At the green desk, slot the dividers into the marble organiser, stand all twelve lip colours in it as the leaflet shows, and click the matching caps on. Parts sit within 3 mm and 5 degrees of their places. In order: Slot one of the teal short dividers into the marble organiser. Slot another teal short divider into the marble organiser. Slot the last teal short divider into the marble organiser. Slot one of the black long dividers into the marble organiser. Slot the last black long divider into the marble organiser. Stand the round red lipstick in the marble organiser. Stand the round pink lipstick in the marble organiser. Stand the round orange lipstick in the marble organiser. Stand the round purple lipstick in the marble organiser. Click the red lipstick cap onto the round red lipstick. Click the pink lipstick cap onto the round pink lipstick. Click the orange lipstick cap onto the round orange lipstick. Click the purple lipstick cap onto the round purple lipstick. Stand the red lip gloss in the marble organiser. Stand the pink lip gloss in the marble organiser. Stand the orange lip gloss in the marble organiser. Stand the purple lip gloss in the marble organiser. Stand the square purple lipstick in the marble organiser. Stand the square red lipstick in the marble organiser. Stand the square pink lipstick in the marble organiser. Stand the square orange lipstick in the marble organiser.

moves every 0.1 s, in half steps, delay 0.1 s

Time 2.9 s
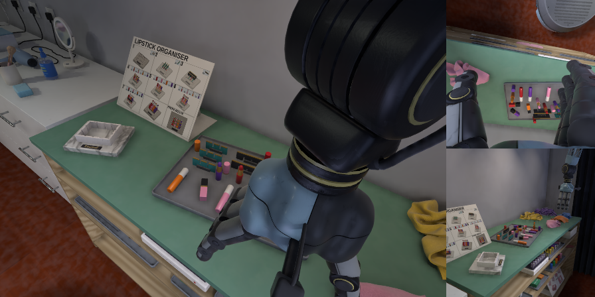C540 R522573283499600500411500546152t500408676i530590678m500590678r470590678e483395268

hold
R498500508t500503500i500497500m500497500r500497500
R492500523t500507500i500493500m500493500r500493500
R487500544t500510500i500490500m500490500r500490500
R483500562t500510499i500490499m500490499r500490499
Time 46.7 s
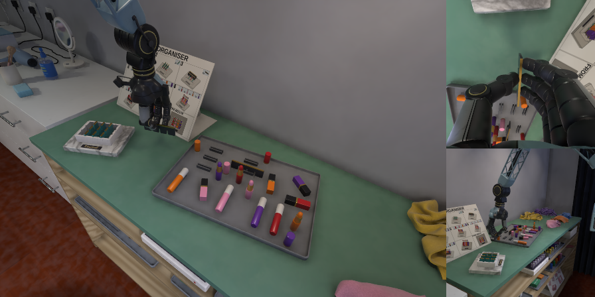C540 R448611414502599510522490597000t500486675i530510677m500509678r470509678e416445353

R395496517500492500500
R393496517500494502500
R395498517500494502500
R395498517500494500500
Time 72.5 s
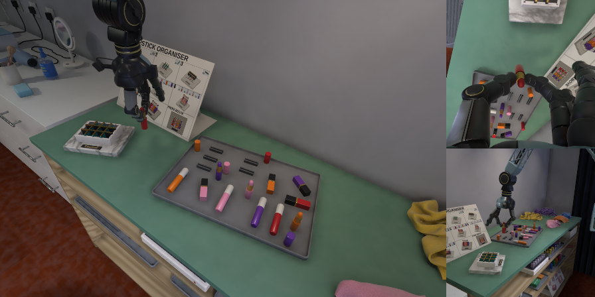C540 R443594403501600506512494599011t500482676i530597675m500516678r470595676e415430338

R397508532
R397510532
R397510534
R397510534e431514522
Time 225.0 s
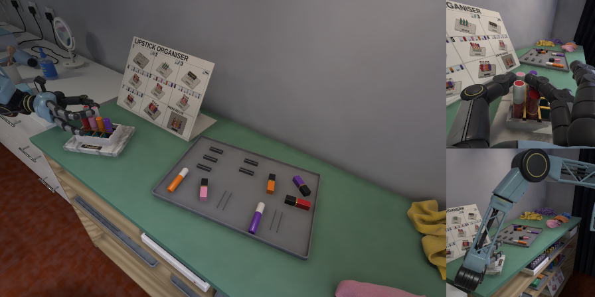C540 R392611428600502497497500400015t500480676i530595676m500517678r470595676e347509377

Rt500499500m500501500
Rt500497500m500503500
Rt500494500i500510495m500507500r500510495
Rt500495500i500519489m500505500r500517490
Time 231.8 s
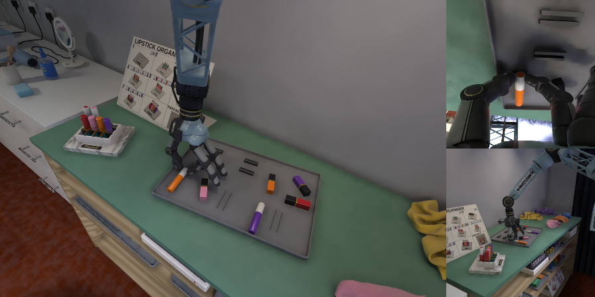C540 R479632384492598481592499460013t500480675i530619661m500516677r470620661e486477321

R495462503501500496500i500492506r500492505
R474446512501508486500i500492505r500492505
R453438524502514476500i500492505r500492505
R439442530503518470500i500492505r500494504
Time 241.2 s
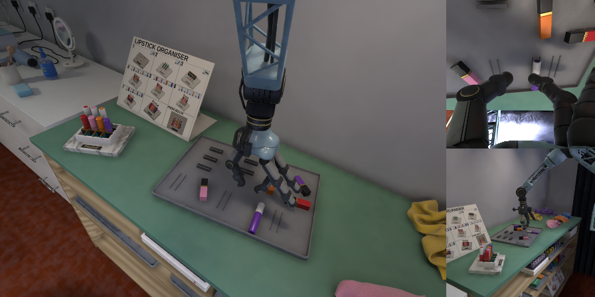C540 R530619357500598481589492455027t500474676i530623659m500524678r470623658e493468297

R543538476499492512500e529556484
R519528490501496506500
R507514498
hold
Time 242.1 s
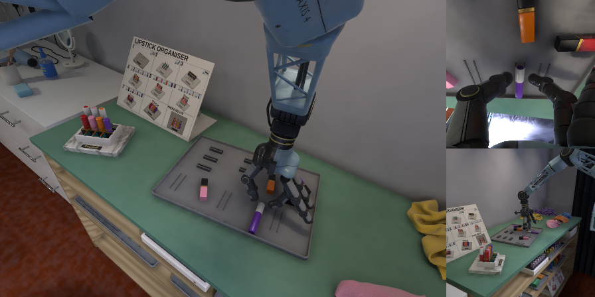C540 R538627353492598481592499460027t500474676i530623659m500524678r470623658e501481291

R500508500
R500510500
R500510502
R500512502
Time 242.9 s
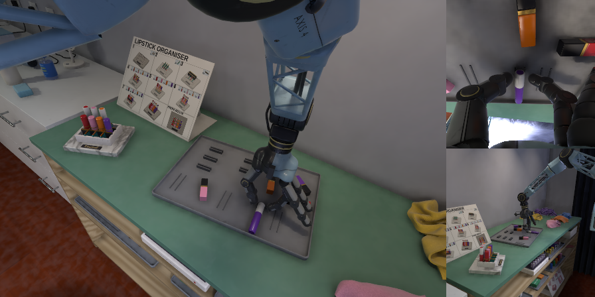C540 R538631353492598481592499460027t500474676i530623659m500524678r470623658e501484292

R498510500
R500508500
R500500500
Rt500499501
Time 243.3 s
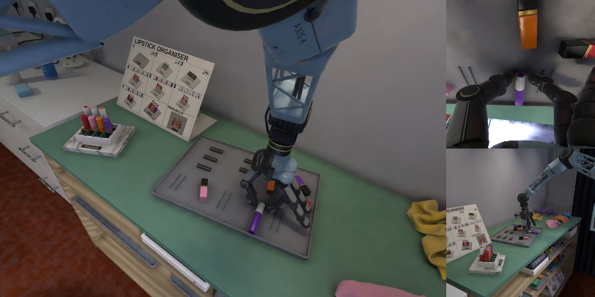C540 R538632353492598481592499460027t500474675i530623659m500524678r470623658e502486292

hold
Rt500499501
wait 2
R500500498t500503500i500502498m500496500
Rt500505500m500494500
hold
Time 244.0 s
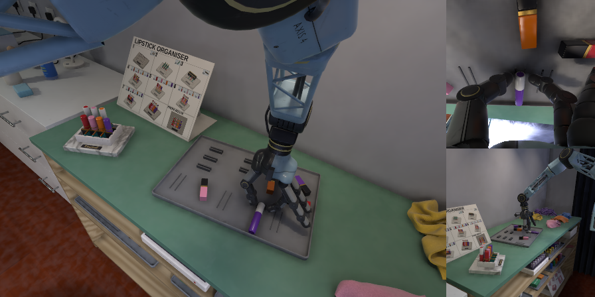C540 R538632353492598481592499460026t500474676i530623659m500524678r470623658e502485292

Rt500505500m500494500
Rt500505500m500494500
Rt500506500m500498500
Rt500504498i500502498m500494497r500501499
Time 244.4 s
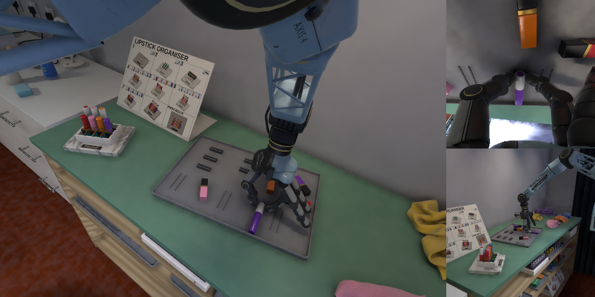C540 R538632353492598481592499460016t500478676i530622660m500518679r470623658e502485292

R500502500t500508496i500499501m500487494r500498502
Rt500511495i500495504m500481492r500494505
Ri500492506r500491507
R500492500t500512496i500491507r500491507
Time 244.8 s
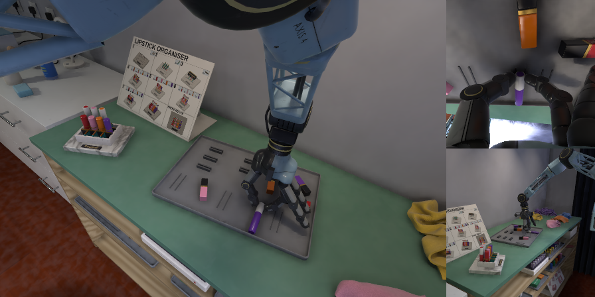C540 R538632353492598481592499460014t500479676i530620662m500516678r470620661e502485292

R500474500500498500500i500492506r500494504
R486454507501500496500i500492505r500497502
R457442523501506488500i500496502
R428438540501512480500i500497502
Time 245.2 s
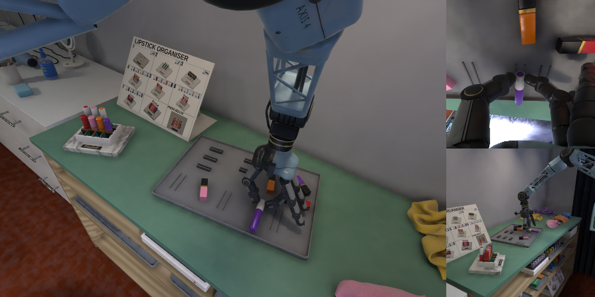C540 R537627353493598481592499460013t500480676i530609670m500516678r470607671e500481291

R409444552502516474500i500494503e430400559
R403454552505516472500e418404573
R408462549507516473500i500496502r500502499e414416576
R413466545507518473500i500496502
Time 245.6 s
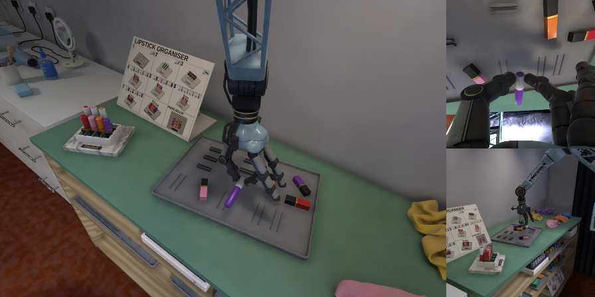C540 R520615363510598484585483450013t500480676i530602673m500516678r470606672e486460303

R420470542506518475500
R426474540506516475500
R431476537508514475500i500497501e417464560
R431476537508514475500e421470555
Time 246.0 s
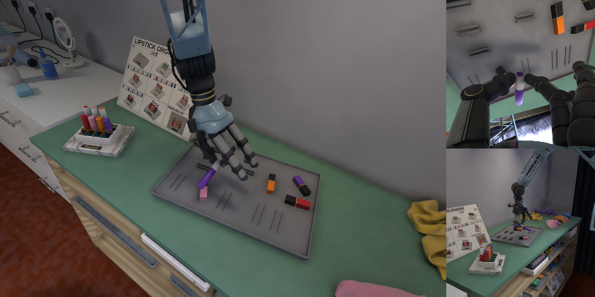C540 R502609372527595487573471439013t500480676i530599675m500516678r470607671e467447319

R430478534511516474500e418474556
R429478536511516474500i500498501e413480559
R427478538511516472500e412486559
R426478540513516470500
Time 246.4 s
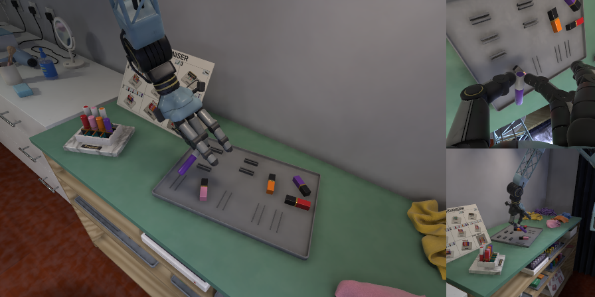C540 R488603380544589490559463428013t500480676i530596676m500516678r470608671e449441331

R422478541515516471500
R417476544518516469500
R415476543518516467500
R412476546521516466500
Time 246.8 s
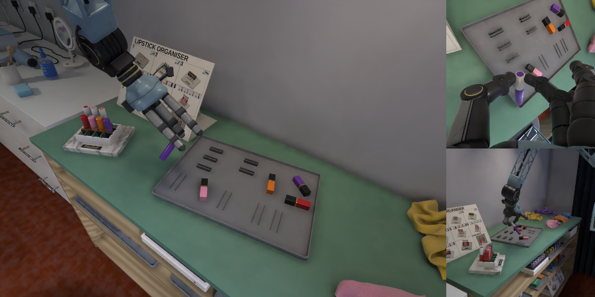C540 R471598389561579493541461418013t500480676i530595677m500516678r470608671e430440342

R408476549521516464500
R403476550523516464500
R398476553526514463500
R396476555527512463500
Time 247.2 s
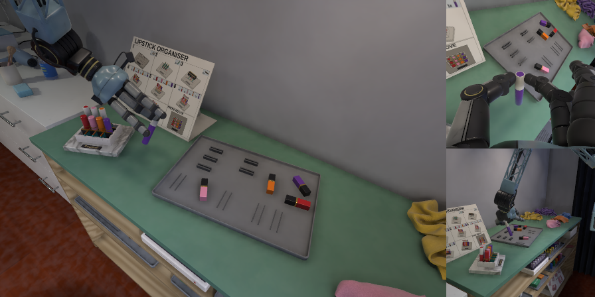C540 R452592400579562497521468408013t500480676i530595677m500516678r470608671e410445354

R394476556527512465500
R394476556525510467500
R394478556524508469500
R398480555521506472500
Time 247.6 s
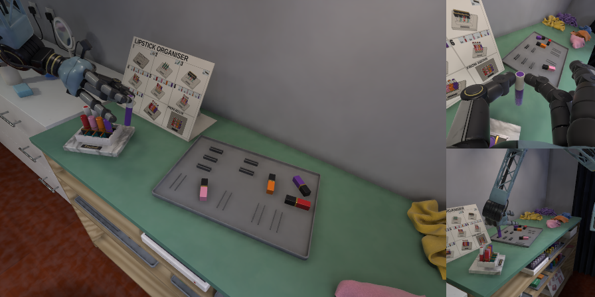C540 R429586413591540500507484402013t500480676i530595677m500516678r470608671e388455365

R405486551518504478500
R428496540514502483500
R453504525509502488500
R476506515
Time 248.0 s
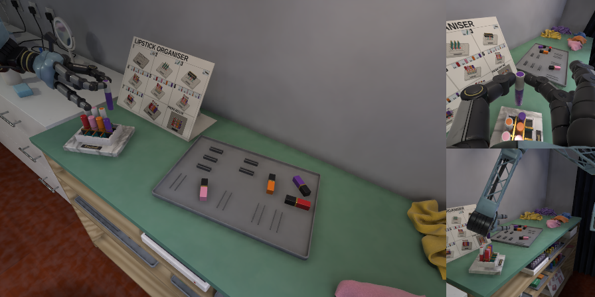C540 R409582423597525501502497400013t500480676i530595677m500516678r470608671e370466370

hold
hold
hold
R500502500
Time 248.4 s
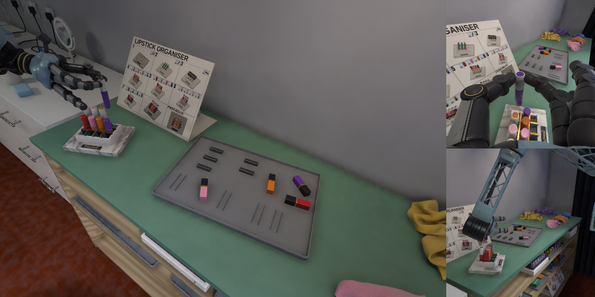C540 R406583425598522501501499400013t500480676i530595677m500516678r470608671e368469371

R500514502502500499500
R500528502
R500542502
R500552500
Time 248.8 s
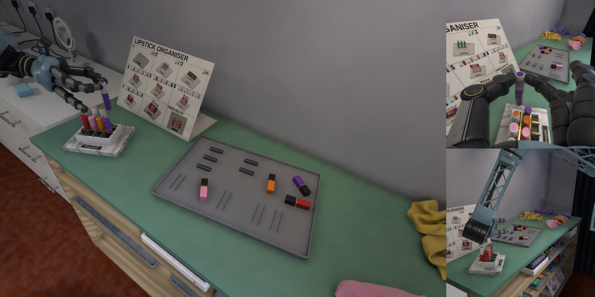C540 R406586426598521501501500400013t500480676i530595677m500516678r470608671e367472372

R500556498
R500552500
R500540500
R500530498
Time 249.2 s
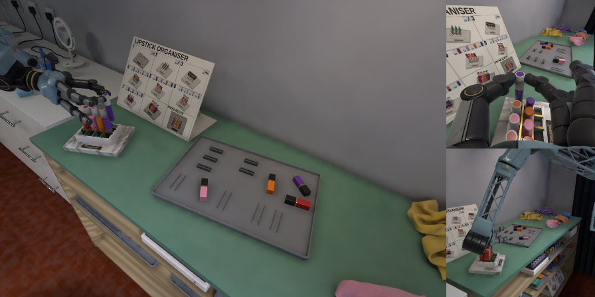C540 R406598426598521501501500400013t500480676i530595677m500516678r470608671e366482376

R500524498
R500526500t500512495m500484494
R500528500
R500530500
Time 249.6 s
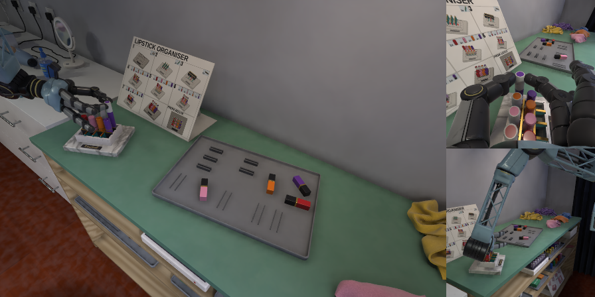C540 R406604426598521501501500400013t500480676i530595677m500516678r470608671e365487377

R502530499
R502526499
R500512500
hold
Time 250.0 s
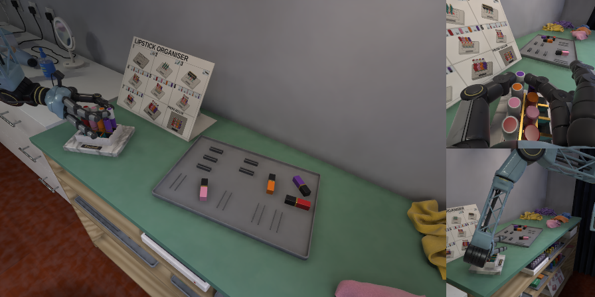C540 R406610426598521501501500400012t500481675i530595677m500516678r470608671e365493379

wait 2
Rt500508497m500487495
Rt500503499m500496498
Rt500499500m500501500
hold
Rt500499500
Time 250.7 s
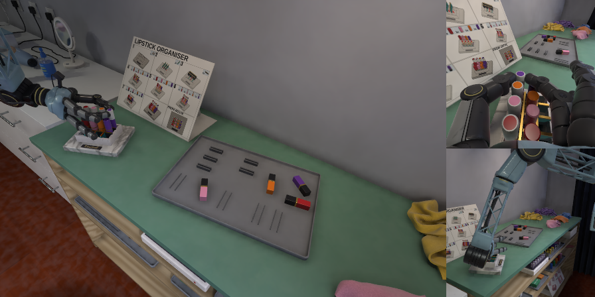C540 R406611426598521501501500400014t500480675i530595677m500517678r470608671e365493379

Rt500499500m500501500
Rt500497500m500503500
Rt500493500i500510495m500507500r500506496
Rt500495500i500517491m500505500r500508494
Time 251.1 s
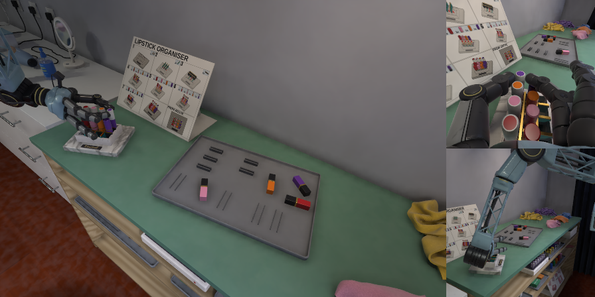C540 R406611426598521501501500400018t500478675i530595677m500519678r470608671e365493379

Ri500519489r500508494
R500498500i500516489r500508494
R502484499i500512491r500510492
R509466498500500502500i500510492r500508493
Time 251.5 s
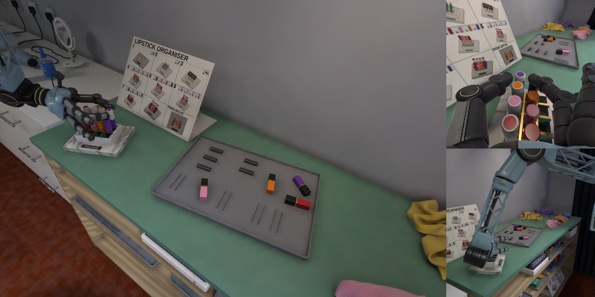C540 R406611426598521501501500400027t500474676i530614666m500524678r470616664e365493379

R538462489494498507500
R573468479485496513500i500503497r500503497
R601480473477494517500r500504496
R612490470472492520500i500501499
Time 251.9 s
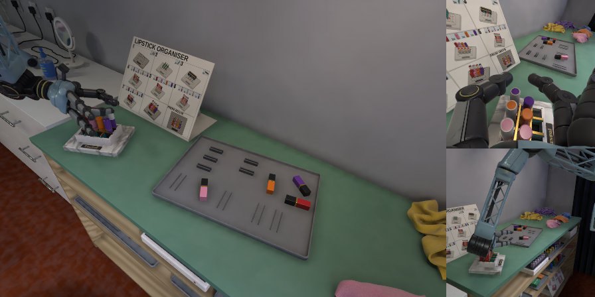C540 R414604423597526502503494400027t500473676i530624658m500524678r470622660e372482377

R615496468470490521500i500504496
R615500468470488523500
R613502468469486525500i500504496
R612502470467482527500i500504496
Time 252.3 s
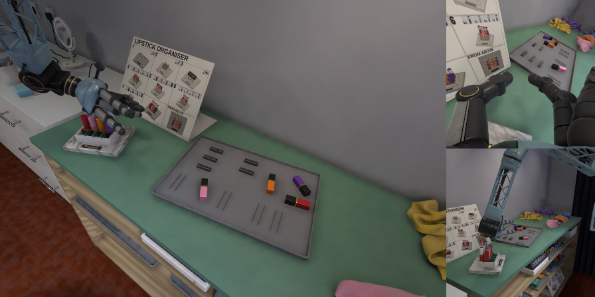C540 R438603417591541502513474404027t500473676i530622659m500524678r470622660e392469372

R610504469467480527500i500503497
R610506469468480529500
R608506471468478529500
R608504471468474529500
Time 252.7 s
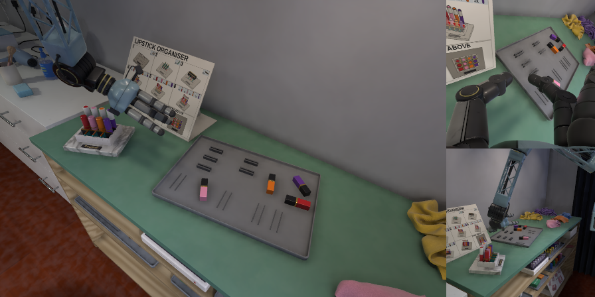C540 R462605410581559501534456417027t500473676i530621660m500524678r470622660e413458363

R608506471470472530500i500503497
R608506473472472530500
R599508473477472527500
R590506477479472526500i500503497
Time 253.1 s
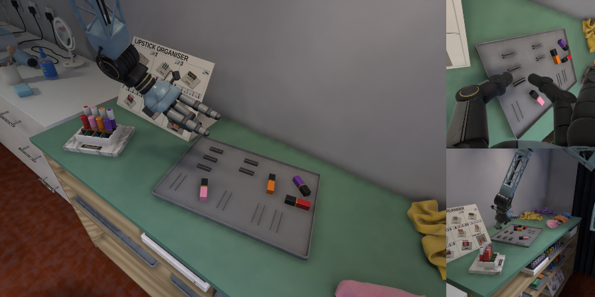C540 R486607404566575500559448438027t500473676i530620661m500524678r470622660e434452351

R584506477482474522500
R579506478485476521500i500503497
R575508479485476521500i500503497
R575508479487474521500i500503497
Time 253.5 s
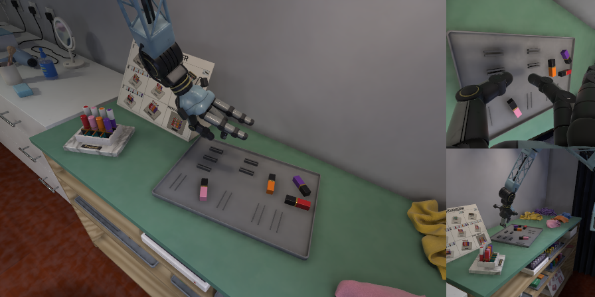C540 R504609399552585501578453459027t500473676i530619662m500524678r470622660e450451340

R575508479489474520500i500503497
R578508478489476520500i500503497
R578510478489476520500
R581512479491474520500i500505496
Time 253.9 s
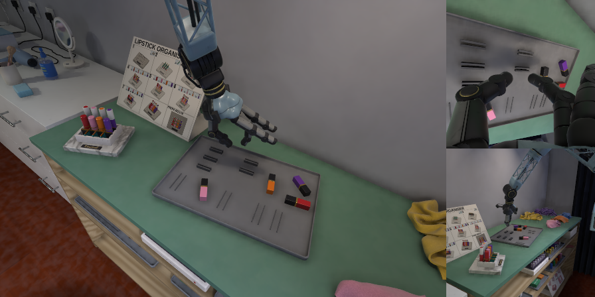C540 R520611394538592500590462479027t500473676i530616664m500524678r470622660e469456326

R584512477493472521500i500506495
R589514474493472521500
R593516473493472521500i500505496
R599522473495472521500i500505496
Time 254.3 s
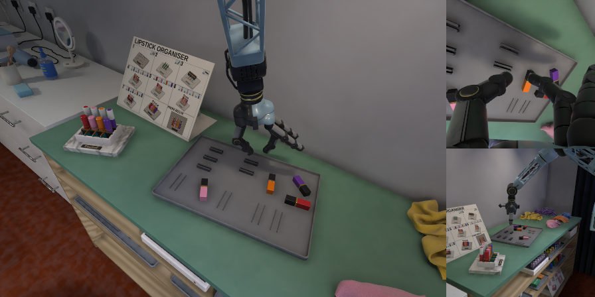C540 R538613389524597500597476500027t500473676i530618663m500524678r470622660e488469310

R608526471497472522500i500505496e562604449
R604532470497472520500i500503497e547606466
R593536475498476516500
R566538483500484510500
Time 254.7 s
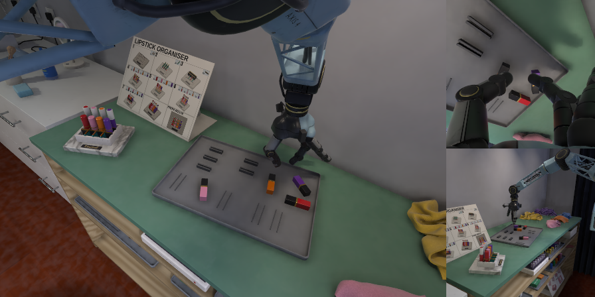C540 R560619383507600499597493522027t500473676i530623659m500524678r470622660e501491299

R538536489501490506500i500501499
R516524496
R504510499500498498500
hold
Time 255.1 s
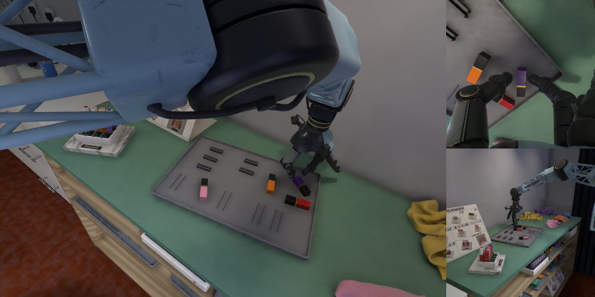C540 R570626380500600500595500530027t500473676i530624657m500524678r470622660e505506299

hold
hold
R502502500
R502506500
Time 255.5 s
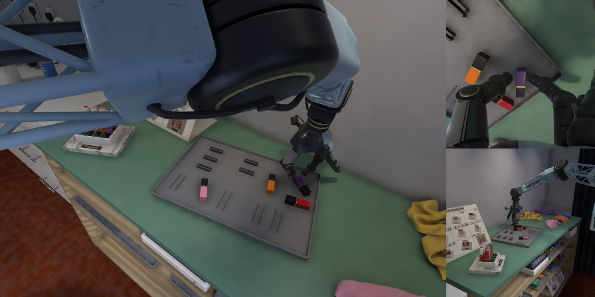C540 R570626380501600500595499531027t500473676i530624657m500524678r470622660e505506299

R502510500
R502510500
R502510500
R500512500
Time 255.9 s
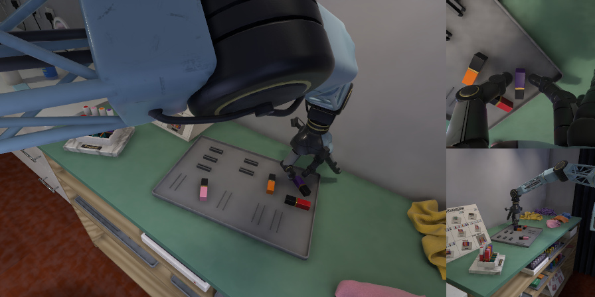C540 R571628381501600500595499531027t500473676i530624657m500524678r470622660e505508300

R500512500
R500510500
R500510500
R500512500
